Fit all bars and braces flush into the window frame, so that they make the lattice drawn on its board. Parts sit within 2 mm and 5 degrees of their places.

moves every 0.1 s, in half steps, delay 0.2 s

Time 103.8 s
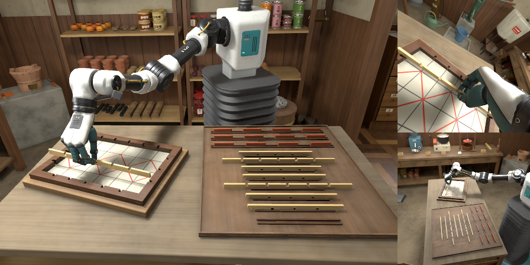C530 R418615418506599509472511405001t516538624i522554624m504553622r491538559l479538555e462582504

hold
hold
hold
hold
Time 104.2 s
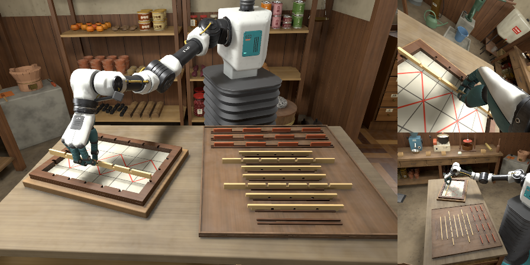C530 R419615417505599510472511405001t516538624i522554624m504553622r491538559l479538555e462582504

hold
hold
R502496504498502504500
R502498502497504510500
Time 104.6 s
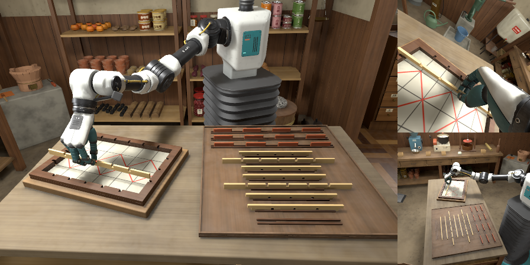C530 R419615418506599510472511405001t516538624i522554624m504553622r491538559l479538555e462582504

R502500500495504514500
R504502498495504514500
R504502500495504512500
R504500500495504510500
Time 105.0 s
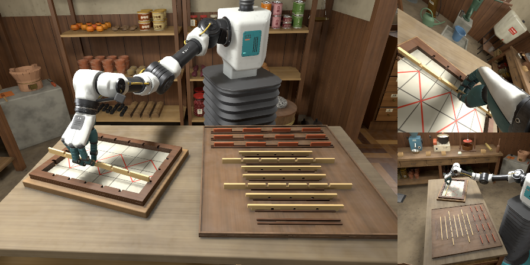C530 R419616417501600509469508405001t516538624i522554624m504553622r491538559l479538555e462584505

R502502502498502508500
R502506502
R502510504
R502508504
